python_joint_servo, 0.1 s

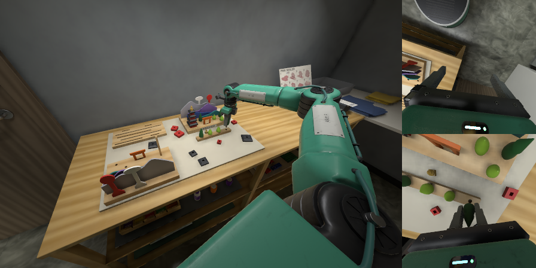R joints 103 67 -114 76 -81 79 -12, 612 -581 85, 1 1 -100, 34 -94 -1, 27. L joints 116 74 -96 124 107 -102 51, 432 363 255, 0 0 -100, 0 100 0, 110. Torso joints 545. Base. Head -34 39. Camera 125 -49 567, 64 -44 -63, -57 -82 0
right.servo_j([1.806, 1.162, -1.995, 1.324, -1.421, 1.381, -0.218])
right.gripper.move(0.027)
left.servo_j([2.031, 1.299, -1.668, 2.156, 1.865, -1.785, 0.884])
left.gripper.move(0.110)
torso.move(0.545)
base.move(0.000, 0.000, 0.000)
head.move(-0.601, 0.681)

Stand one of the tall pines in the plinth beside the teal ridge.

right.servo_j([1.865, 1.158, -1.965, 1.382, -1.425, 1.461, -0.140])
right.gripper.move(0.015)
